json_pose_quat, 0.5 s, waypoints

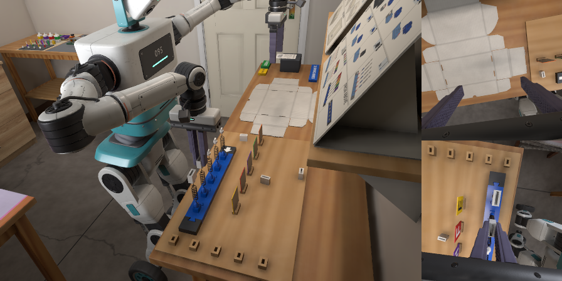R 370 -226 165, 0 -1 -100, -100 -3 0, 13. L 466 363 284, 0 0 -100, 0 -100 0, 128. Base. Camera 692 -838 700, -35 75 -56, 93 37 -8
{"right": {"position": [0.370, -0.226, 0.165], "rotation": [0.003, 0.718, -0.696, 0.005], "gripper": 0.013}, "left": {"position": [0.466, 0.363, 0.284], "rotation": [0.001, 1.000, 0.001, 0.000], "gripper": 0.128}, "base": [0.000, 0.000, 0.000]}

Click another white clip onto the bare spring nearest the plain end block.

{"right": {"position": [0.370, -0.226, 0.148], "rotation": [0.004, 0.717, -0.697, 0.005], "gripper": 0.000}, "left": {"position": [0.466, 0.362, 0.284]}}
